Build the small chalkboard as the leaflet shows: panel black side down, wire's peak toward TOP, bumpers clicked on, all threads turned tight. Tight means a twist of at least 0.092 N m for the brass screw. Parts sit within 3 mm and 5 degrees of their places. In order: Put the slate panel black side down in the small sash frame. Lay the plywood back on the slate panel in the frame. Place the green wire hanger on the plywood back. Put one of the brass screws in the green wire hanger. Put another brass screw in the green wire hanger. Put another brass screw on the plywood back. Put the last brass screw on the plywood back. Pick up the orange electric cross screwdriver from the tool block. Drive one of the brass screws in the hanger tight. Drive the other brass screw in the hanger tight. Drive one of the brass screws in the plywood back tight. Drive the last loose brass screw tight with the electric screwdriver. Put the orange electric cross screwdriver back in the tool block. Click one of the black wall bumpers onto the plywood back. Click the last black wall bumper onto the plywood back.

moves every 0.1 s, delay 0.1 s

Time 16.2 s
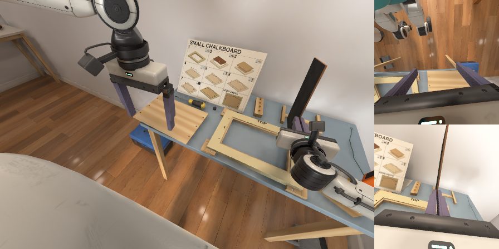C548 R597590334550524583586474456004e616561226 L469574322500600500409500542128e399490301 E524548

R484505483485492470500
R483507483485492469500
R482509482485492469500
R480511481485492469500
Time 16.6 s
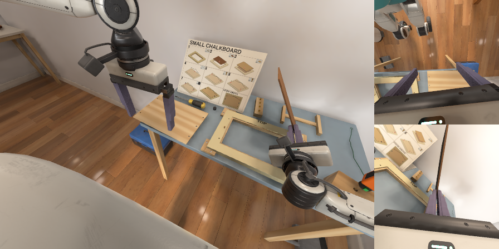C548 R590593327550522584567429478004e615560229 L469574322500600500409500542128e399490301 E524548

R478515479485493470500
R476522476486493471500e489507515
R475527476487493472500
R479528481489495477500
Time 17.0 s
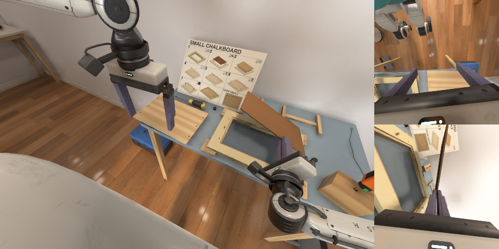C548 R580601317549519585530405504004e611563235 L469574322500600500409500542128e399490301 E524548

R485528487492497483500
R494522495496498491500
R500517501
R501509502500500500500
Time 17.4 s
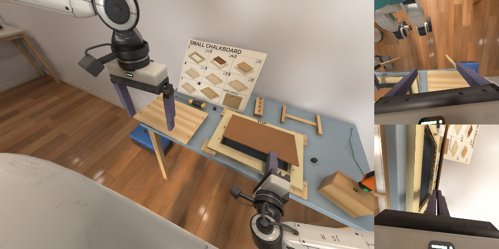C548 R575612313549517585508401515004e607568237 L469575322500600500409500542128e399490301 E524548

R500504501
hold
hold
hold
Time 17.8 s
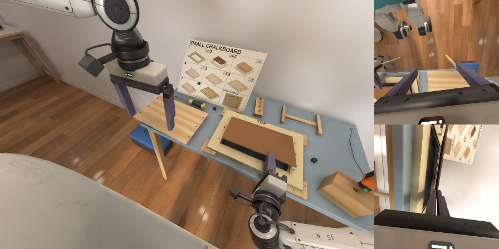C548 R575614313549518585508402515004e606568238 L469575322500600500409500542128e399490301 E524548

R499502499502501500500
R499505498503502499500
R499507499502502499500
R500507500
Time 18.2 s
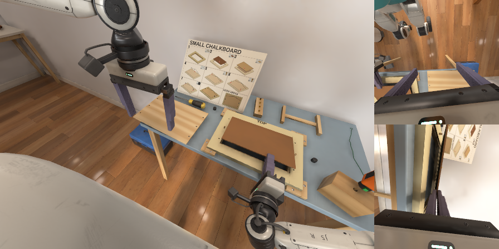C548 R575616313551515585508401513004e604571238 L469575322500600500409500542128e399490301 E524548

R501505501501500500500
R501503502502500500500
R501502503502500500500
R501501503
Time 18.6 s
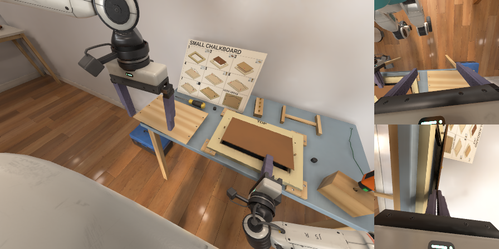C548 R575618314552514585507401512004e603572238 L469575322500600500409500542128e399490301 E524548

hold
hold
R501500502500500500516 L497510506502502502500
R502500502499500500500 L493522513505505505500
R502501503494499504500 L488534519508510508500
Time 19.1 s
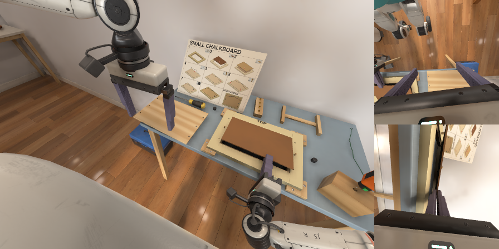C548 R575618314551514585507401512006e604572239 L468577323498600502410497543128e401490302 E524548

R502502503488499507500 L484543523511514510460
R501501502485499508500 L481549526512519509460
R500502502485499509500 L479551527513524506460
R500502501485499509500 L481548524513528499460e478528504
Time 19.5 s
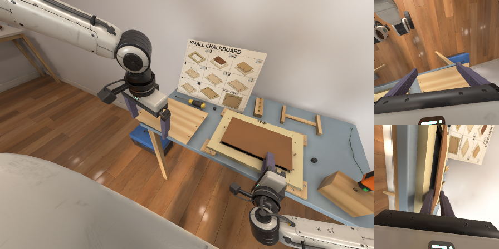C548 R576619315548534581517406529020e609565237 L461597334488597520424478562111e406494308 E524548

R500502501485500508500 L485542519512531493460e456537492
R500502501486500508500e508476505 L491532514512531489460e445543479
R499501499487500508500e507472507 L496522509513530488468
R498497496492500505500e504476507 L499513506514526491500
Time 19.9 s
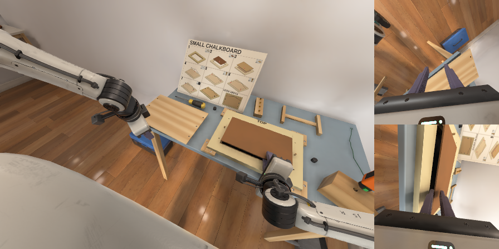C548 R576620315542556571528417549020e612555238 L456613341511592538455471584032e384511300 E524548

R496494493497500502500e501484506 L501508504514522494500
R496492491e500488505 L501506504514520496500e477521474
R496488491499501500500 L500505504517520498500e487507482
R497486490499501501500 L499506503520521500500
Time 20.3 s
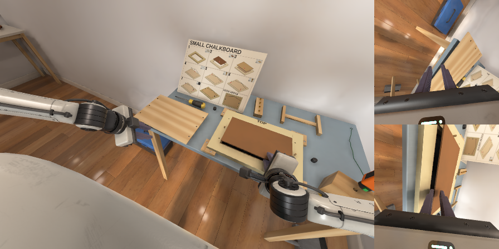C548 R574617312540561568531421553020e613549240 L456617343534580549482455587030e373521289 E524548

R502485486499503502500 L499506502521520502500
R509484481499506503500 L499504502521517504500e492515489
R514483476498510505510 L500503502523515505500e493518491
R520481468497514508500 L501502503525513504500
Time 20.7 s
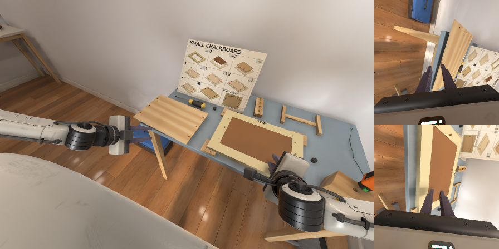C548 R576610305541564565537423552020e616546235 L456619344547565560506430571030e370527285 E524548

R525480462496518510500 L502500504526512504500
R528480459495523512500 L504499506526507503500
R527481458494527515500 L504500508525501501500
R525482460494529517500 L506501510520498499500
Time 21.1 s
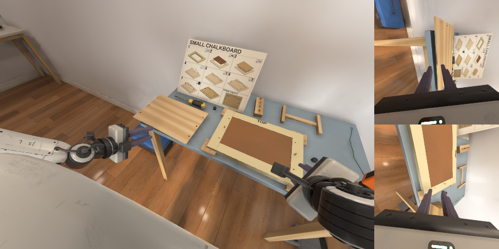C548 R586601288546575547564435542030e623540221 L457619347554541574517409538030e370540284 E524548

R523483461494529518500 L507502511512496498500
R522484463494529518500 L508503512506497499500
R520484464494529518500 L508503512
R520483462495529519500 L505503509
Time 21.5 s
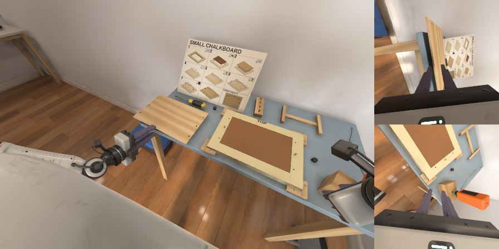C548 R596593272538590522590459512030e626534204 L460620352551527582514404523030e372552283 E524548

R521482460495528520500 L502502504
R522479457496525519500 L501500501
R523476455496523518500
R522476457496518515500
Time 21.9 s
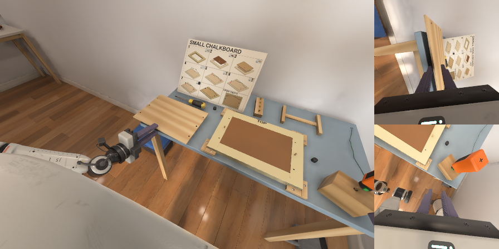C548 R605585254515599506596487476030e624532179 L461621353551527582515404523030e372553283 E524548

R519479463497513511500 L500500500
R514486473498508506500
R509492481498505503500
R505496490
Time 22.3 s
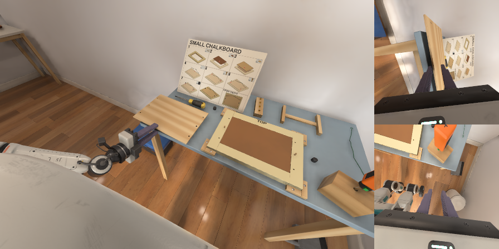C548 R612577239501600501591500459030e619532167 L461620353551527581515404523030e372553283 E524548

R502499497499501500500
hold
hold
R500500500 L502501504e502501503
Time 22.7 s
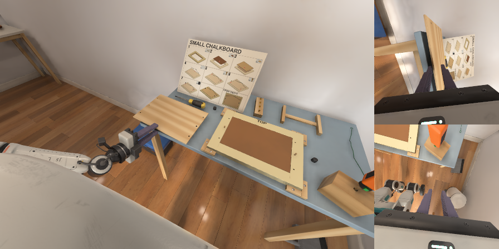C548 R613576238500600500591500458030e619532166 L461620353551527582515404523030e372553283 E524548

L505503508e504504505
L506503509e504507503
L506504508
L505504508
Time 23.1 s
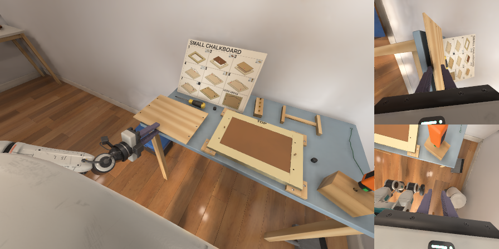C548 R613576238500600500591500458030e619532166 L463622356551527582515404523030e374556285 E524548

L505502509
L505497509
L505492507
L503493504
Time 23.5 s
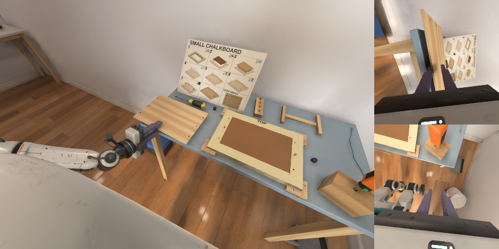C548 R613576238500600500591500458030e619532166 L466622360551527581515404523030e375557286 E524548

hold
hold
L500499500500500500470
hold
hold
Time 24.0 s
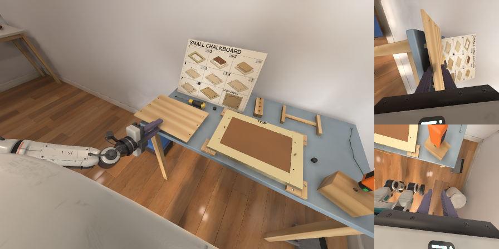C548 R613576238500600500591500458030e619532166 L466620361551528581515404523030e375557286 E524548

hold
hold
hold
L500502499
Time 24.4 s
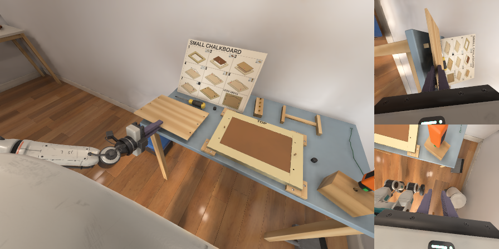C548 R613576238500600500591500458030e619532166 L466620361551526582514404522008e375557286 E524548

L500497499501500500500
L499491499503500498500
L498487497502501499500
L497484495500501500500
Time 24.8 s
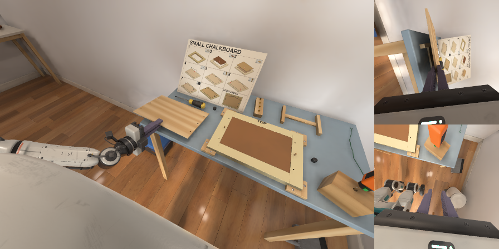C548 R613576238500600500591500458030e619532166 L466616361552521583511402518006e374556285 E524548

L497480497501500500500
L498482497
L499489498
L501494500
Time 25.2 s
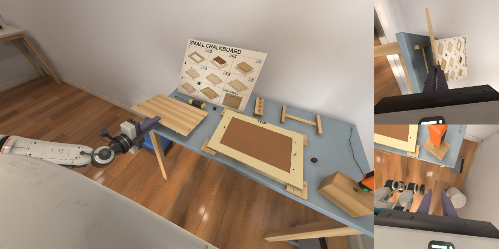C548 R613576238500600500591500458030e619532166 L465610359552522583512402519005e372550285 E524548

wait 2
L500499500
hold
L500498499501500499500
L504495498
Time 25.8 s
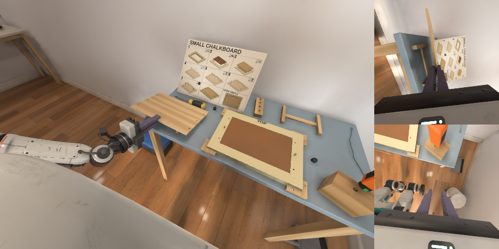C548 R613576238500600500591500458030e619532166 L465609359552521583511402518005e372550285 E524548

L511491495502500499500
L522492490502499499500
L532498486502498499500
L541502482503498498500
